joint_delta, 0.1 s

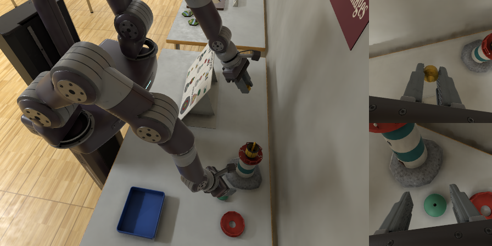R joints -10 52 65 52 128 29 14, 485 -28 92, 40 46 -80, 77 -64 2, 64. L joints 12 -19 89 79 -8 0 164, 450 273 302, 51 11 -85, -15 -97 -22, 24. Torso joints 849. Base. Camera 501 -413 917, -26 56 -78, 92 39 -3

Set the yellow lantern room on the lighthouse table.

R482414483575457487553500 L500494508495501503500491 B500500500
